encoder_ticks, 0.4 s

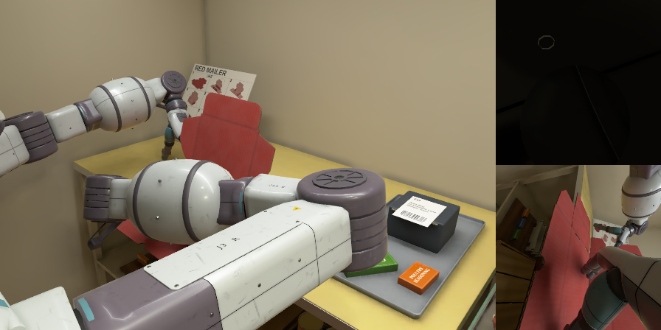R joints 129 11 -101 123 25 -91 42, 643 181 868, 69 -34 -64, 50 86 8, 119, tips 24 -14 152, 25 131 153, 6 130 154. L joints 118 47 -69 53 119 -107 -81, 809 424 888, -19 -4 -98, 12 99 -7, 119, tips 20 35 142, 37 -182 113, 6 -190 126. Torso joints 274. Base. Camera 141 -510 1377, 66 64 -40, 70 -72 0
3514,2170,904,3445,2332,1016,2524,119,24,-14,152,25,131,153,6,130,154,3387,2584,1263,2649,3397,835,1128,119,20,35,142,37,-182,113,6,-190,126,274,0,0,2048

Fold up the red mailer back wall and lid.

3507,2167,897,3431,2339,1020,2522,109,36,-9,154,36,127,154,6,130,154,3332,2708,1304,2860,3401,965,1169,119,19,38,141,46,-185,106,6,-189,126,273,0,0,2048
